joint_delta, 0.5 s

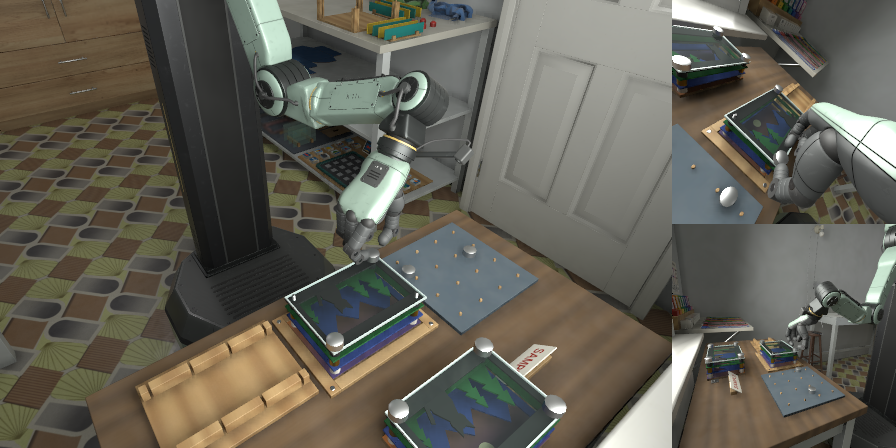R joints -12 19 89 -39 -104 78, 621 -11 801, 0 0 -100, 22 -98 0, 18, tips 22 30 128, 23 82 130, 8 52 89, -13 49 79. Torso joints 614. Base. Camera 1057 -388 1304, -65 45 -61, 57 82 1

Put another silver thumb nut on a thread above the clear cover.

R459477557534577338501t500500500i500501500m500500500r500500500 B500500500
